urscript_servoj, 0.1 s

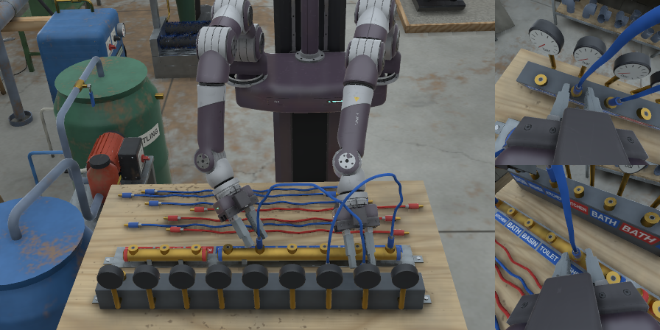R joints 8 40 42 74 103 36 -148, 580 -136 64, 52 50 -69, 69 -72 1, 31. L joints -13 42 54 37 -85 17 101, 694 108 98, 72 13 -68, 18 -98 0, 31. Torso joints 723. Base. Camera 1736 -16 1084, -82 -9 -57, -7 100 -5
servoj([0.1460, 0.6990, 0.7380, 1.2941, 1.8041, 0.6269, -2.5878]) # right
rq_move(170) # right
servoj([-0.2283, 0.7388, 0.9393, 0.6501, -1.4871, 0.2939, 1.7689]) # left
rq_move(170) # left
set_torso([0.723])
set_base([0.000, 0.000, 0.0000])

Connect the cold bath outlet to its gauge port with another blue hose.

servoj([0.1706, 0.6719, 0.7488, 1.3243, 1.7763, 0.6245, -2.6001]) # right
servoj([-0.2389, 0.6858, 0.9875, 0.6843, -1.5241, 0.2976, 1.7929]) # left
set_torso([0.729])
set_base([0.000, 0.000, 0.0001])
